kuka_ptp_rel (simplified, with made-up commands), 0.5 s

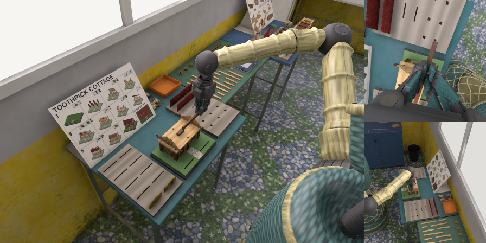R joints 132 54 55 119 -69 -81 -40, 624 -255 185, 0 -1 -100, -100 -9 0, 7. Torso joints 511. Camera 193 370 890, 45 -52 -72, -74 -68 3

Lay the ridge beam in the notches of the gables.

PTP_REL {A1 -2.97, A2 -8.63, A3 2.29, A4 -2.66, A5 1.82, A6 3.42, A7 4.78}
GRIP(0.0)
